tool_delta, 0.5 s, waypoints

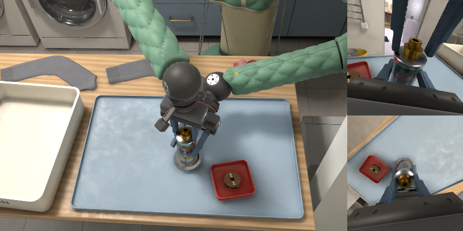R -19 860 555, 0 100 0, -91 0 41, 47. L -24 926 543, -49 26 -84, -86 0 50, 57. Camera 1023, -5 82 58, 100 6 0

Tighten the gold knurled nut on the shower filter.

R500500501500499372500 L498500500500500499490
